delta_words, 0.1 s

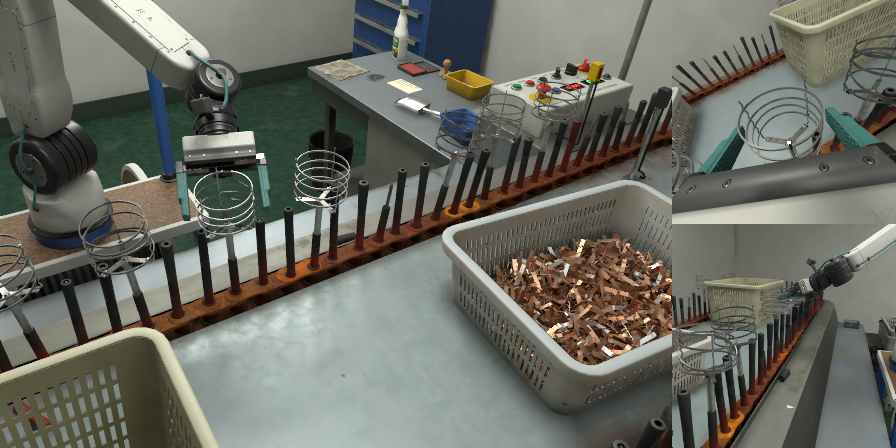R -151 501 730, 20 48 -85, -98 2 -21, 110. Camera 869, 2 59 81, 100 -3 0

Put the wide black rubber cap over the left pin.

R left 2 up 6 away 7
